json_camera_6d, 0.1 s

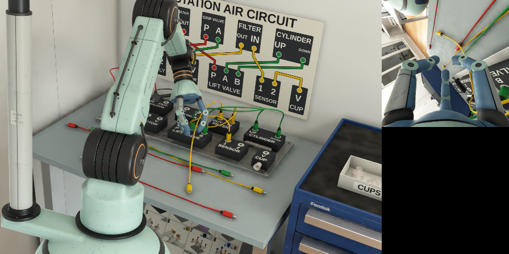R 0 5 1654, 14 95 -28, 50 18 85, 29, tips 0 -22 147, 19 11 147, -20 12 147. Base. Camera 934, 6 -87 -49
{"arm": {"position": [0.000, 0.005, 1.654], "rotation": [-0.854, 0.263, 0.450, 0.501, 0.178, 0.847], "gripper": 0.029, "thumb": [0.000, -0.022, 0.147], "index": [0.019, 0.011, 0.147], "middle": [-0.020, 0.012, 0.147]}, "base": [0.000, 0.000, 0.000]}

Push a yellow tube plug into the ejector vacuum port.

{"arm": {"position": [-0.001, 0.041, 1.626], "rotation": [-0.958, 0.160, 0.240, 0.280, 0.314, 0.907], "gripper": 0.029, "thumb": [0.000, -0.022, 0.147], "index": [0.019, 0.011, 0.147], "middle": [-0.019, 0.012, 0.147]}, "base": [0.000, 0.000, 0.000]}
